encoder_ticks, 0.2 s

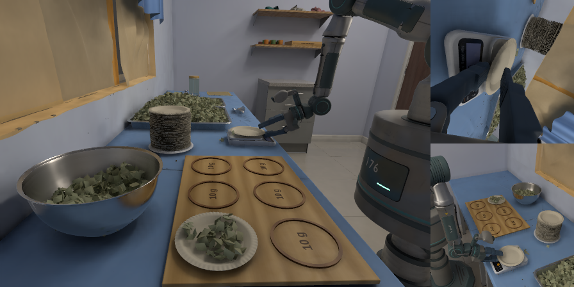R joints 76 61 115 -70 -63 94, 358 -460 68, 89 -13 -44, 43 -6 90, 26. Torso joints 221. Base. Camera 617 531 342, -6 -94 -33, -100 5 3
2914,2741,3358,1254,1334,3117,26,221,0,0,2048

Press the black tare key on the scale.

2934,2737,3370,1239,1333,3110,26,221,0,0,2048
